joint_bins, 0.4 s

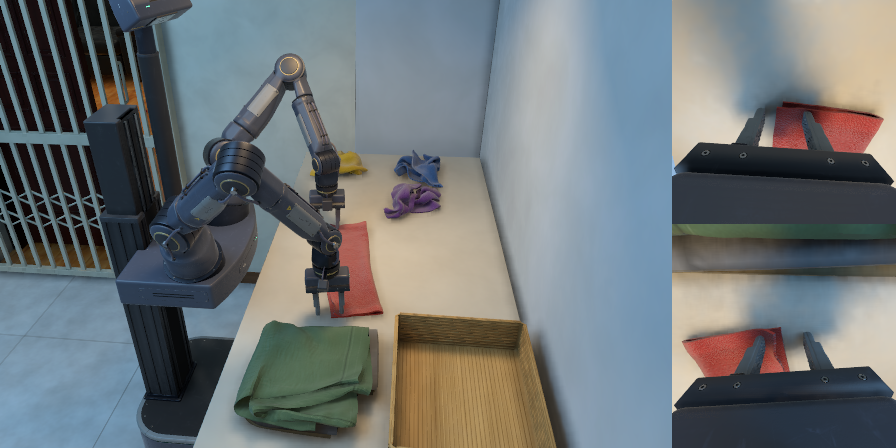R joints 14 40 15 112 -54 38 126, 434 -207 16, 4 0 -100, -99 -13 -4, 51. L joints 28 40 32 122 -66 44 152, 381 209 19, 1 0 -100, 99 13 1, 50. Torso joints 485. Base. Camera 584 -1340 973, -10 85 -52, 99 10 -1

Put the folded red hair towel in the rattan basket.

133 125 134 131 127 131 128 116 128 124 130 131 131 128 128 115 128 128 128 128
